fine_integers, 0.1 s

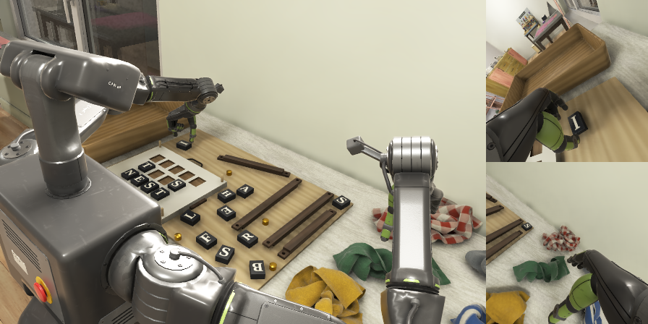R 481 -387 219, 0 0 -100, 100 0 0, 96, tips 15 -12 123, 21 106 124, 4 106 125, -13 107 122, -28 104 102. L 613 399 55, 0 -1 -100, 15 -99 1, 35, tips 15 -12 124, 15 -81 125, 6 -44 74, -10 -40 66, -21 -39 60. Base. Camera -211 -552 724, 66 54 -52, 66 -75 5
48070,-38737,21862,-22195,-22200,36,9600,1496,-1204,12306,2111,10565,12424,395,10632,12532,-1254,10668,12163,-2815,10435,10223,61269,39942,5477,31268,2406,-73,3544,1476,-1188,12413,1472,-8100,12502,609,-4363,7421,-952,-4025,6592,-2120,-3874,5966,0,0,0

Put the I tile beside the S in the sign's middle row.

48055,-38727,21875,-22191,-22200,29,9600,1492,-1200,12307,2113,10562,12425,393,10631,12533,-1256,10666,12164,-2816,10434,10224,61138,40017,5391,31271,2413,-76,3509,1485,-1197,12415,1473,-8120,12504,611,-4384,7388,-957,-4044,6619,-2098,-3873,5971,-7,-9,1
